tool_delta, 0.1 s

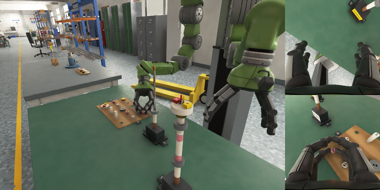R -10 373 666, -5 56 -83, -100 0 6, 0, tips 18 -7 147, 18 6 147, -18 14 146, -18 -12 147. L 241 248 367, -13 99 -7, -96 -11 28, 126, tips 18 74 147, 18 -74 147, -18 -74 147, -18 74 147. Base. Camera 404, -2 41 91, 100 4 0

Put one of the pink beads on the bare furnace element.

R509500494t500503498i500495498m500495499r500506498 L500500500 B500500500
